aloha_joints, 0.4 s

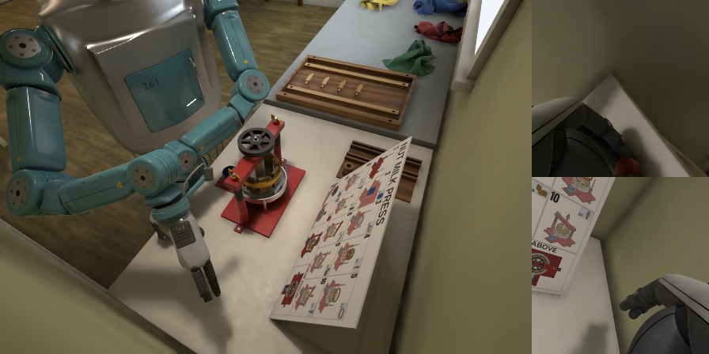R joints 60 31 -49 96 24 -93 60, 592 -215 934, 0 -1 -100, 94 -33 1, 96, tips 15 -12 123, 21 105 124, 4 106 125. L joints 59 -9 -89 76 40 -52 19, 366 -212 795, 0 0 -100, -34 94 0, 16, tips 15 -30 124, 21 -62 125, 4 -61 125. Torso joints 300. Base. Camera 857 -245 1482, -50 39 -78, 67 74 -6
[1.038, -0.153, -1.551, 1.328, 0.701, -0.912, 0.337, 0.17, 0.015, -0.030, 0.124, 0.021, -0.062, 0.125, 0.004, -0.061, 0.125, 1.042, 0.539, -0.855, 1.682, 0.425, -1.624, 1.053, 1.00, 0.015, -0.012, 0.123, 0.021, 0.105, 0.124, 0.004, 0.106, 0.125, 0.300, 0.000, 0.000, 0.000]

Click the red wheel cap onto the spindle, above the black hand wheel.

[1.036, -0.153, -1.551, 1.326, 0.699, -0.909, 0.337, 0.01, 0.016, -0.047, 0.119, 0.021, -0.052, 0.122, 0.004, -0.056, 0.123, 1.042, 0.539, -0.855, 1.682, 0.425, -1.623, 1.053, 1.00, 0.015, -0.013, 0.123, 0.021, 0.105, 0.125, 0.004, 0.106, 0.125, 0.300, 0.000, 0.000, 0.000]
